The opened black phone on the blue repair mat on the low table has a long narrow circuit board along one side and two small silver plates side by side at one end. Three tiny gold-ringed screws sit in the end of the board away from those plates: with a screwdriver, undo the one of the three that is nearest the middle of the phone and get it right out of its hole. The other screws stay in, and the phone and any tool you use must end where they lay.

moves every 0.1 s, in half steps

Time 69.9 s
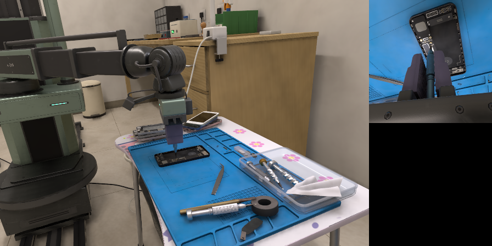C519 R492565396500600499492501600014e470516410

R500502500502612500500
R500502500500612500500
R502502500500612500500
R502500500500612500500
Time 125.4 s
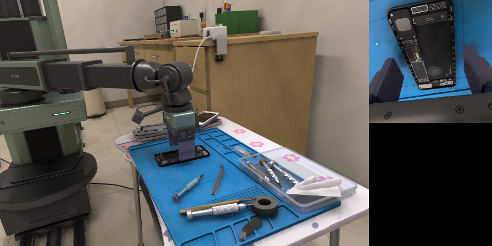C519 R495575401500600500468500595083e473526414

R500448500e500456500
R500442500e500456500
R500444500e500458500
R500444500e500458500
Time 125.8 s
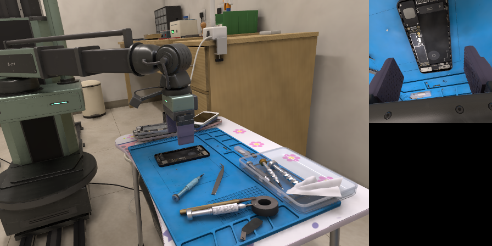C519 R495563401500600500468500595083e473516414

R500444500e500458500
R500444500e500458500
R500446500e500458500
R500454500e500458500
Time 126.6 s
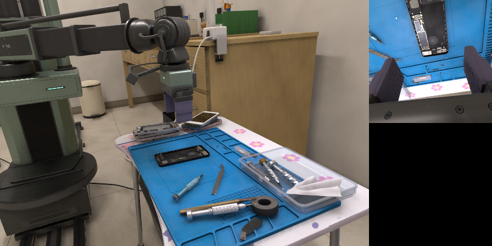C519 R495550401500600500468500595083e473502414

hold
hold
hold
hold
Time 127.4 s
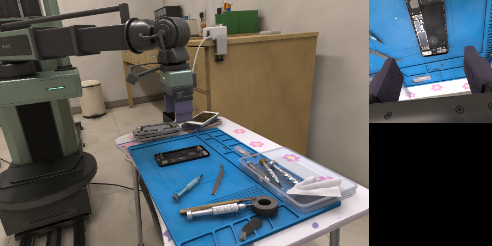C519 R495550401500600500468500595083e473502414

done
